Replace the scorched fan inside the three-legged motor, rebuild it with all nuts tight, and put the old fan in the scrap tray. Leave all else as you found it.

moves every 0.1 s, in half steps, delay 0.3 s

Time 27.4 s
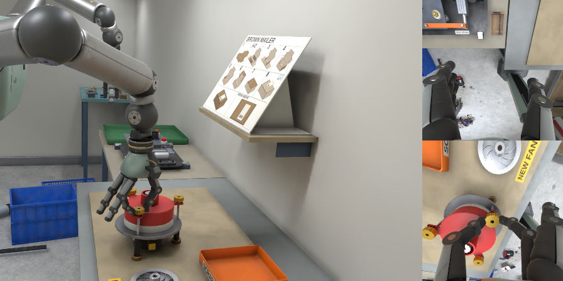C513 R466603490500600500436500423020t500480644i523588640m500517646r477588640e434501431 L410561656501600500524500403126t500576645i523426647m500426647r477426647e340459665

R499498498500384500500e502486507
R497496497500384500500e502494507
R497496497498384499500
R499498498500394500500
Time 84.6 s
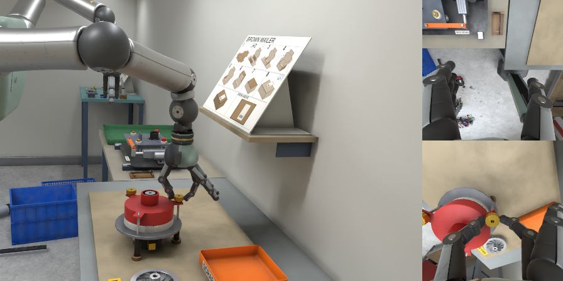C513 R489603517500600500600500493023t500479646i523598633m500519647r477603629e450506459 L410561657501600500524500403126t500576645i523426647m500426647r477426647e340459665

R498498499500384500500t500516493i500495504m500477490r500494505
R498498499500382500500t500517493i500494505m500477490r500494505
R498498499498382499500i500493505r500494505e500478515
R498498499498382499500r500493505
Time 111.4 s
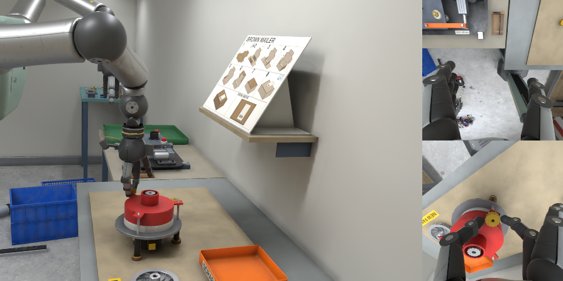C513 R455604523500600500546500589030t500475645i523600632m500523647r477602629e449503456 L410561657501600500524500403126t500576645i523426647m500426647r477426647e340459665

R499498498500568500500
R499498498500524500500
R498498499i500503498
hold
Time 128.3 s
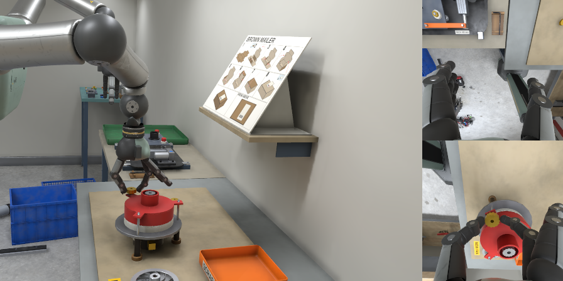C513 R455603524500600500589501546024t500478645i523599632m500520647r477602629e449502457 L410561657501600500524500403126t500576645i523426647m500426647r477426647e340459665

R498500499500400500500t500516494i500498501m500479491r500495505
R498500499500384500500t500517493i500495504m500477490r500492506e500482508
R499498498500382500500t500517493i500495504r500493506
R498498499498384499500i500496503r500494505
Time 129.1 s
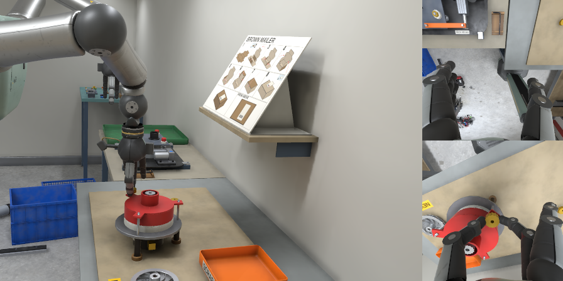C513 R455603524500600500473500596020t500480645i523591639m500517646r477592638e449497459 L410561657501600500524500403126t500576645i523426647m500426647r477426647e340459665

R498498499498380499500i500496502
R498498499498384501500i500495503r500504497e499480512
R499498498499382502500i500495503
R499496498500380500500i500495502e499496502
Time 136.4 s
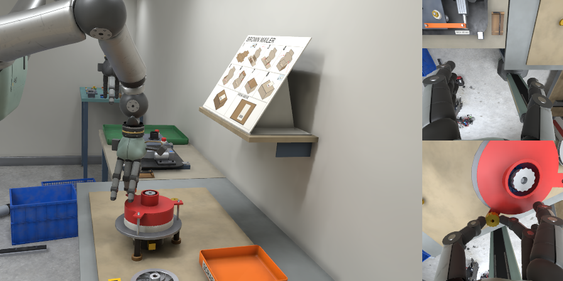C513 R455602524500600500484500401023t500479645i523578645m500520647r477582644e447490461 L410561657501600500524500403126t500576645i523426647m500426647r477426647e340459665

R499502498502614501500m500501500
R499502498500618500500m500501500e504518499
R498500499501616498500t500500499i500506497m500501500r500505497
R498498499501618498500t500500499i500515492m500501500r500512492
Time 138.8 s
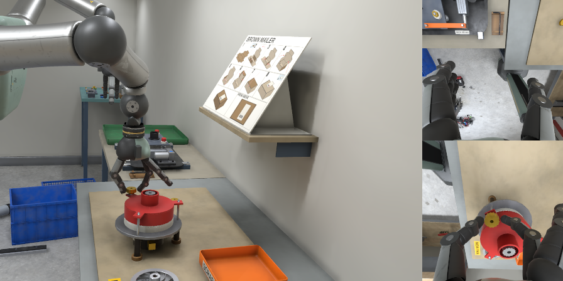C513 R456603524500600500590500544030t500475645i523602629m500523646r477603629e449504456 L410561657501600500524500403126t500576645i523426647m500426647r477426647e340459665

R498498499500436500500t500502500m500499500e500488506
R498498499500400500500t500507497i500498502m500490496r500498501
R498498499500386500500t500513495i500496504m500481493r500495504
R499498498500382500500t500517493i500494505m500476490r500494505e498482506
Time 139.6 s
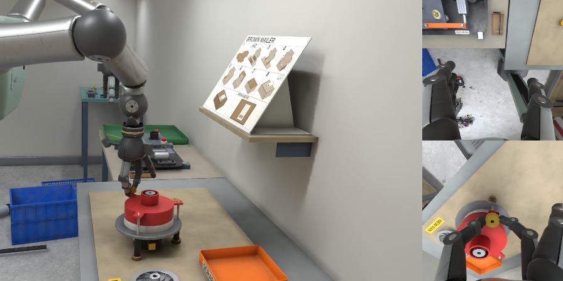C513 R455603524500600500506500600020t500480645i523598633m500518646r477598633e449499457 L410561657501600500524500403126t500576645i523426647m500426647r477426647e340459665

R498498499498384499500r500493504
R496498499500384500500r500493504e498484508
R497498497499382502500i500496502r500493504
R497498497498380499500i500496502r500493504
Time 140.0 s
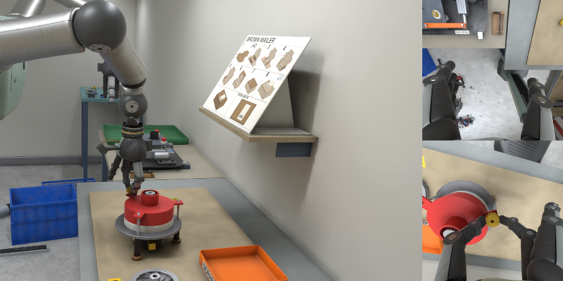C513 R455603524500600500419500558020t500480645i523590639m500518646r477588640e448495459 L410561657501600500524500403126t500576645i523426647m500426647r477426647e340459665

R499498498500382500500i500495503r500494503e497478512
R499496498500380500500i500495503r500495502
R498496499500384500500e499498502
R497498497498382499500
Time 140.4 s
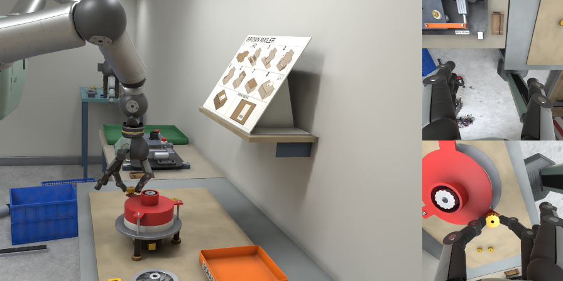C513 R455603523500600500401500484020t500480645i523586642m500518646r477581644e448491461 L410561657501600500524500403126t500576645i523426647m500426647r477426647e340459665

R499498496498382499500
R499496498500390500500e499498502
R499498498500430500500
R499498498500476500500
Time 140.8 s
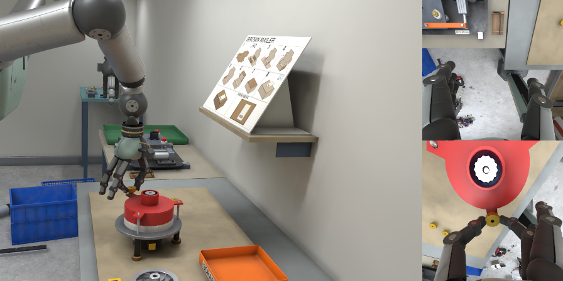C513 R455602523500600500460500408020t500480645i523581644m500518646r477577645e447489462 L410561657501600500524500403126t500576645i523426647m500426647r477426647e340459665

hold
hold
R499488498
R498476501500504500500
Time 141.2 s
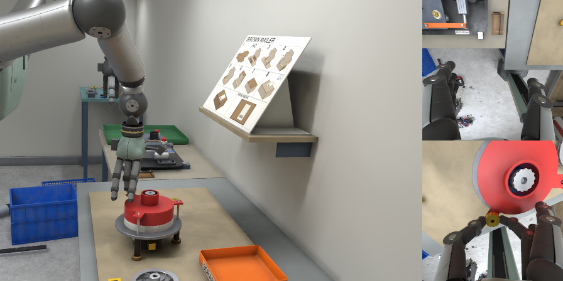C513 R455602523500600500490500401020t500480645i523581644m500518646r477577645e447489461 L410561657501600500524500403126t500576645i523426647m500426647r477426647e340459665

R498470522500518500500
R497474549500538500500
R497500578500560500500
R498530597500576500500
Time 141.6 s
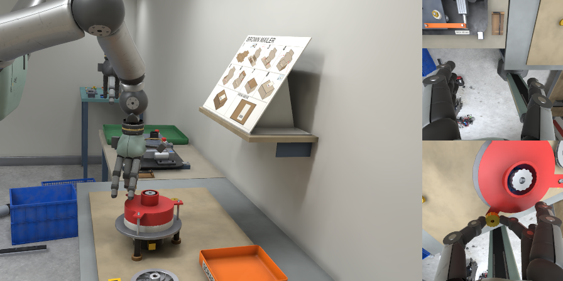C513 R455598525500600500484500401020t500480645i523581644m500518646r477577645e447487462 L410561656501600500524500403126t500576645i523426647m500426647r477426647e340459665

R497550607501582498500
R496558605501580498500
R495564598502578499500
R494568594502578499500
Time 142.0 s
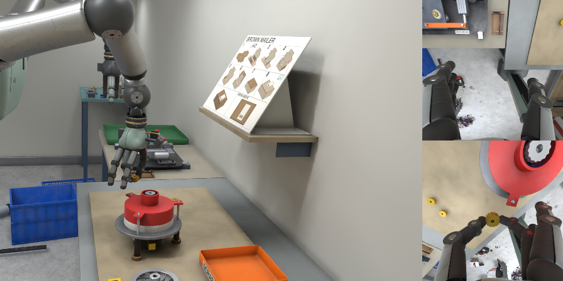C513 R455602542500600499443499418020t500480645i523581644m500518646r477577645e452494481 L410561657501600500524500403126t500576645i523426647m500426647r477426647e340459665

R497570586502572499500
R498572582502566499500
R499568564501552498500
R498560543501536498500e482552555
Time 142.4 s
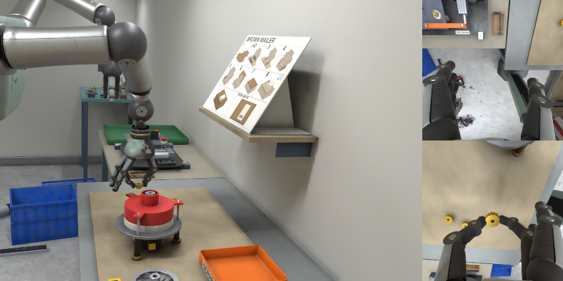C513 R454616565499600499407499464020t500480645i523581644m500518646r477577645e453511502 L410561657501600500524500403126t500576645i523426647m500426647r477426647e340459665

R499546518502520499500e489534530
R499532502
R499520496
R499510496
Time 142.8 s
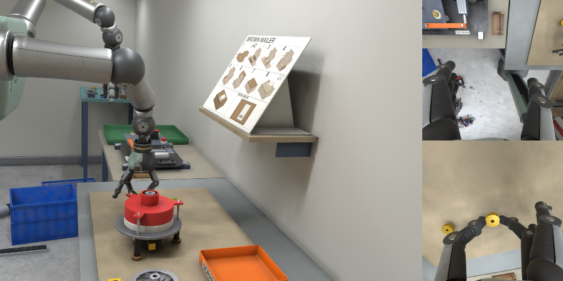C513 R454631578499600499400499498020t500480645i523581644m500518646r477577645e450522514 L410561657501600500524500403126t500576645i523426647m500426647r477426647e340459665

R499502498
hold
hold
hold
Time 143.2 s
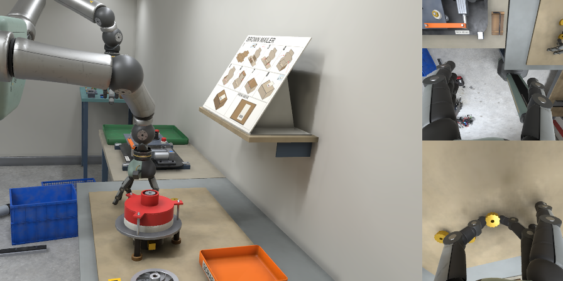C513 R454634578500600500400500499020t500480645i523581644m500518646r477577645e449524514 L410561656501600500524500403126t500576645i523426647m500426647r477426647e340459665

Rt500512496m500482493
R499498498t500504499m500494498
Rt500499500m500500501
R499498498m500501500
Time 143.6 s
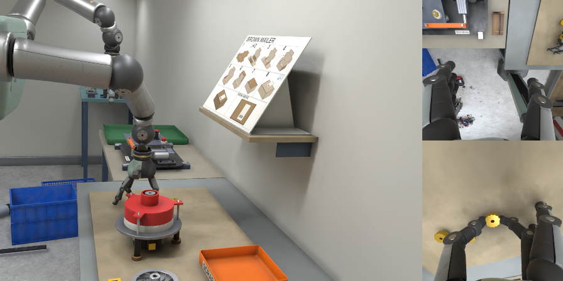C513 R454635578500600500400500499020t500480645i523581644m500518646r477577645e449524514 L410561657501600500524500403126t500576645i523426647m500426647r477426647e340459665

R499496498t500499500
R499490498m500500499
R499472498t500497500m500502500
R498452493500502500500t500493500i500507496m500507500r500508496
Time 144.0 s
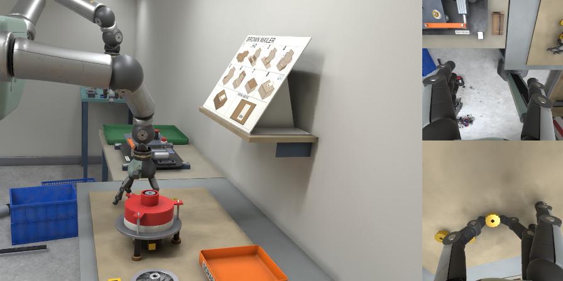C513 R454634578500600500400500499024t500478645i523581644m500520647r477577645e449524514 L410561657501600500524500403126t500576645i523426647m500426647r477426647e340459665

R505434466500516500500t500490500i500512493m500510500r500514492
R511426437500532500500t500488500i500515490m500511500r500514492
R518424412500546500500t500488500i500513491m500511500r500513492
R522426398500554500500t500488500i500508493m500512500r500510494e513446402
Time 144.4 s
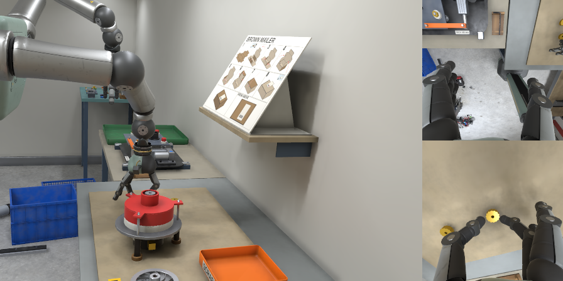C513 R454627577500600500400500501032t500475645i523585642m500524647r477581643e451518509 L410561657501600500524500403126t500576645i523426647m500426647r477426647e340459665

R524426391500558500500t500488500i500506494m500512500r500508494e504432395
R522426390500560500500t500487500i500504496m500512500r500506495e495434399
R521430389499562502500t500489500i500503497m500510500e486440401
R523436388499562502500e479450398
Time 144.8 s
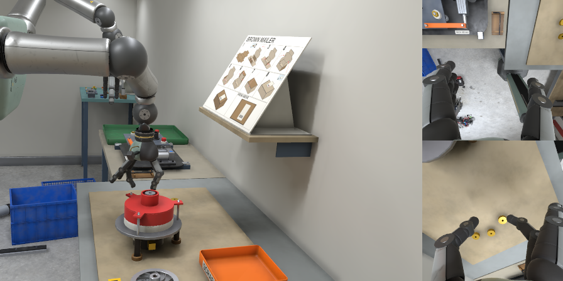C513 R459611557500600500407500536058t500461645i523599633m500538647r477598633e454507487 L410561656501600500524500403126t500576645i523426647m500426647r477426647e340459665

R524442384500562500500r500504496e469452402
R524450384500560500500i500501500e463462400
R521466396500556500500e466484414
R519486410500548500500
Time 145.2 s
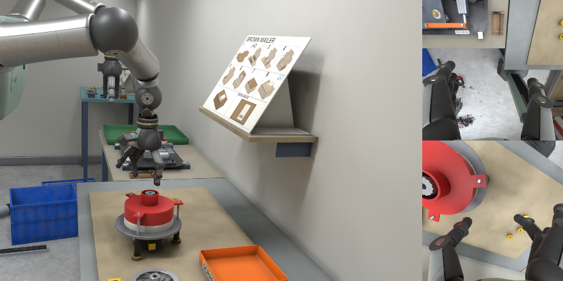C513 R464596533500600500433500575081t500450645i523602629m500549647r477599632e449494463 L410561657501600500524500403126t500576645i523426647m500426647r477426647e340459665

R512510441499530502500
R506524472498514501500
R502520494498504499500
hold
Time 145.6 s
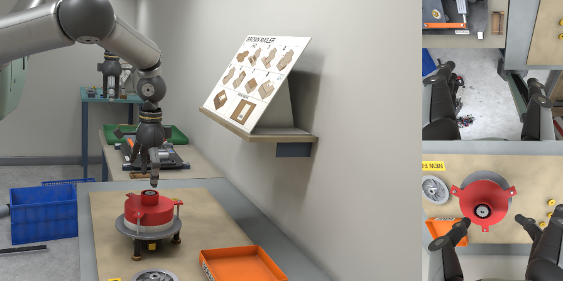C513 R469591512500600501467499594082t500449645i523603629m500549647r477599633e443494447 L410561656501600500524500403126t500576645i523426647m500426647r477426647e340459665

hold
hold
hold
hold
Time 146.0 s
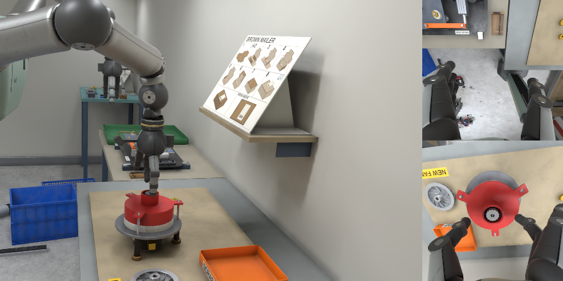C513 R470594510500600500470500595082t500449645i523603629m500549647r477599633e443495447 L410561657501600500524500403126t500576645i523426647m500426647r477426647e340459665

hold
hold
R498518499t500502500m500498500
R498534499t500506500m500495500
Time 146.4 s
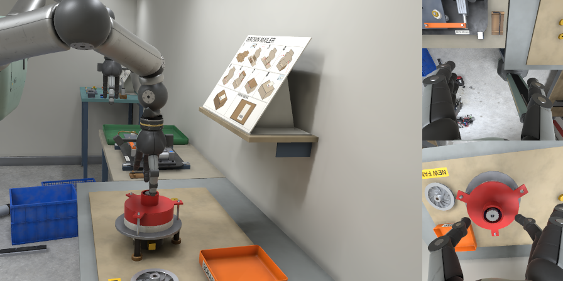C513 R470594510500600500470500595082t500449645i523603629m500549647r477599633e443495447 L410561656501600500524500403126t500576645i523426647m500426647r477426647e340459665

R499536498t500509500m500492500
R499530498t500510500m500490500
R498520499t500508500m500489500
R498510499t500506500m500488500
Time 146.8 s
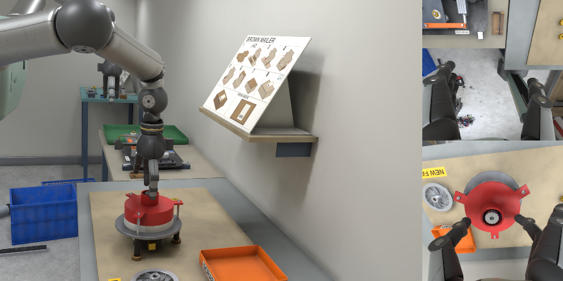C513 R470600510500600500470500595074t500454645i523603629m500545647r477599633e445498448 L410561657501600500524500403126t500576645i523426647m500426647r477426647e340459665

R498504499t500507500m500488500
Rt500509500m500490500
Rt500511500m500495500
R499498498t500502499m500496499r500504497
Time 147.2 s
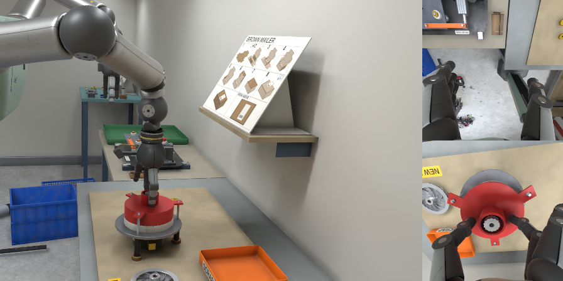C513 R470603511500600500470500595055t500461645i523603629m500533647r477599633e445500448 L410561657501600500524500403126t500576645i523426647m500426647r477426647e340459665

Rt500510497i500498502m500481494r500502498
Rt500519494i500495505m500466486r500498501
Rt500526491i500492506m500461482r500494505
Rt500525492i500493506m500463483r500494505
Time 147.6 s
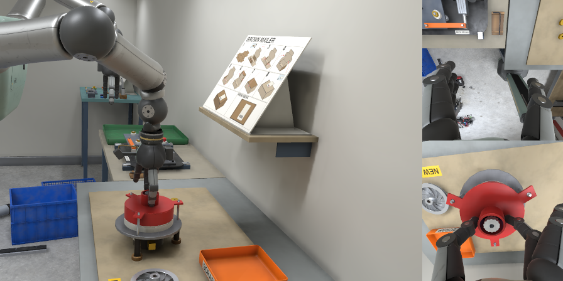C513 R470603510500600500470500595044t500466645i523603629m500529647r477600631e445500448 L410561657501600500524500403126t500576645i523426647m500426647r477426647e340459665

R499494498t500527491i500494505m500461482r500494505
R499482498i500493505r500493505
R498468499i500495504r500494504
R498452499e494472500
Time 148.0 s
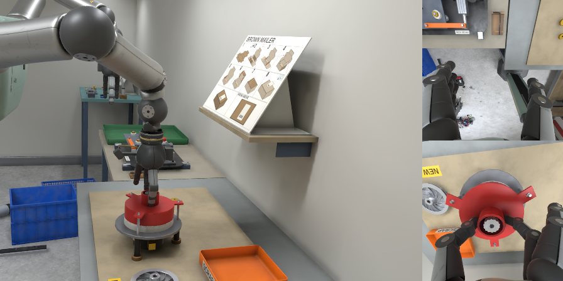C513 R470603511500600500470500595041t500468644i523595636m500526646r477594636e445500448 L410561657501600500524500403126t500576645i523426647m500426647r477426647e340459665

R498442499i500497502r500496502e492468500
R498434499r500496502e490468497
R498432501r500496502e488456505
R505424520r500495502e491440524
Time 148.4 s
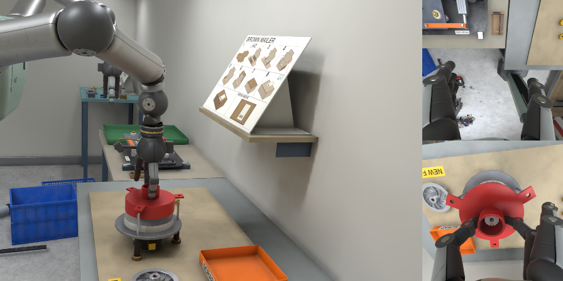C513 R470594511500600500470500595041t500468644i523589640m500526646r477588641e443495447 L410561657501600500524500403126t500576645i523426647m500426647r477426647e340459665

R512428545e504456545
R522472577r500495502
R528526601
R531562606
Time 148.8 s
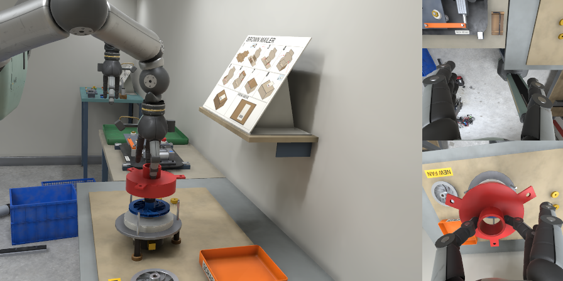C513 R471578515500600500470500595041t500468644i523588641m500526646r477582643e442485451 L410561656501600500524500403126t500576645i523426647m500426647r477426647e340459665

R528578599
R525586588
R521590581e520558599
R519596572e512564597
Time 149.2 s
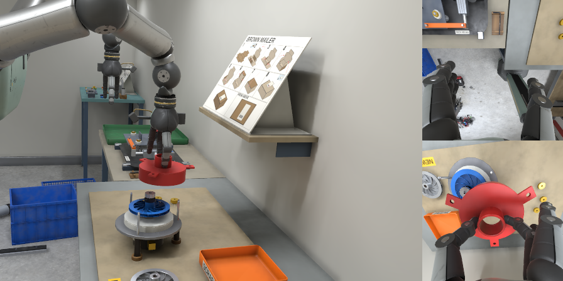C513 R477587535499600499470500595041t500468644i523588641m500526646r477579644e451491474 L410561657501600500524500403126t500576645i523426647m500426647r477426647e340459665

R520598564e505570585
R514588546e501564565
R509578525
R504554509
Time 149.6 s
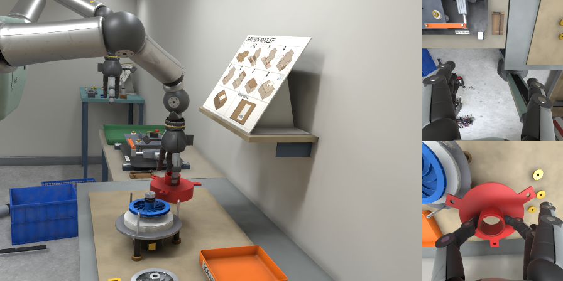C513 R482607553499600499470500595041t500468644i523588641m500526646r477579644e453505494 L410561657501600500524500403126t500576645i523426647m500426647r477426647e339459665

R498536499
R499518496
R499510496
hold
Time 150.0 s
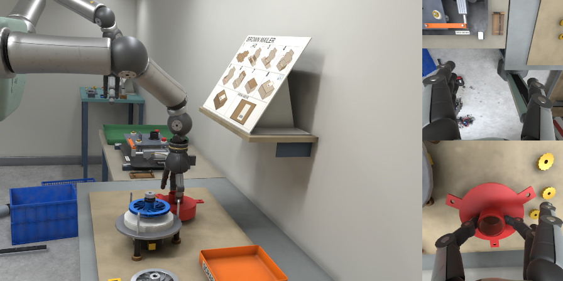C513 R484623559499600500470500595041t500468644i523588641m500526646r477579644e453514501 L410561657501600500524500403126t500576645i523426647m500426647r477426647e339459665

hold
hold
hold
R497502497
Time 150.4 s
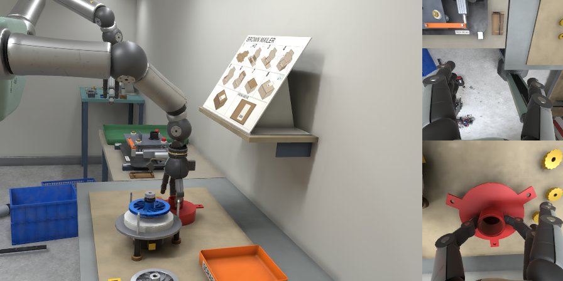C513 R484625559500600500470500595041t500468644i523588641m500526646r477579644e453515501 L410561657501600500524500403126t500576645i523426647m500426647r477426647e339460665

R494504498
R499498498
R497498497
hold
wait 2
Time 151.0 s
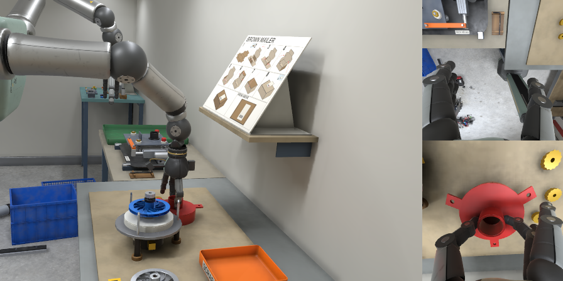C513 R484625559500600500470500595041t500468644i523588641m500526646r477579644e453515501 L410561657501600500524500403126t500576645i523426647m500426647r477426647e340460665

R499498498
Rt500523493m500465485r500499501
R497498497t500510498m500484496
Rt500499500m500500501r500500499
R497496497m500501500r500500499
hold
R499496498t500500499r500501500
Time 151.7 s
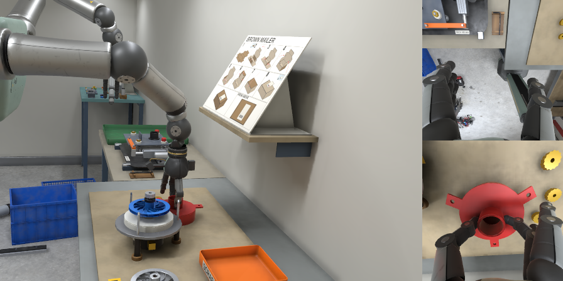C513 R484625559500600500470500595042t500467645i523588641m500527646r477578645e453515500 L410561657501600500524500403126t500576645i523426647m500426647r477426647e339459665

R498492499t500498500m500501500
R498484499t500494500i500503498m500506500r500506498
R497474497t500493500i500508494m500508499r500514492
R497462497t500495500i500511491m500506500r500516490
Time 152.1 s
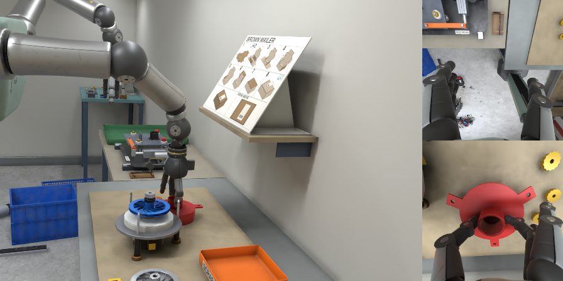C513 R483624559500600500470500595046t500465644i523588641m500529647r477579644e453515500 L410561657501600500524500403126t500576645i523426647m500426647r477426647e339460665

R497450495500502500500t500499500i500511492r500515490
R491442473500524500500t500502500i500508494r500511492
R485438444501554498500i500505496
R477440419500578500500r500504497e503474409
